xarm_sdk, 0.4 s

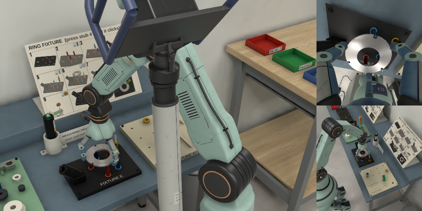R 410 164 61, 0 1 -100, -26 -97 -1, 106, tips 0 -63 147, 52 30 147, -52 30 147. Base. Camera -555 562 978, 69 -45 -57, -53 -85 2
arm.set_servo_cartesian([409.5, 164.3, 60.9, -179.5, 0.2, -15.1])
arm.set_gripper_position(634)
arm.move_thumb(0.0, -63.2, 147.1)
arm.move_index(51.8, 30.1, 146.8)
arm.move_middle(-52.1, 29.7, 146.9)
base.move(0.0, 0.0, 0.0)

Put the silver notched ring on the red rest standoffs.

arm.set_servo_cartesian([409.7, 164.4, 56.0, -179.5, 0.2, -15.2])
arm.set_gripper_position(682)
arm.move_thumb(0.0, -67.9, 146.8)
arm.move_index(56.0, 32.5, 146.5)
arm.move_middle(-56.3, 32.1, 146.7)
base.move(0.0, -0.1, 0.0)
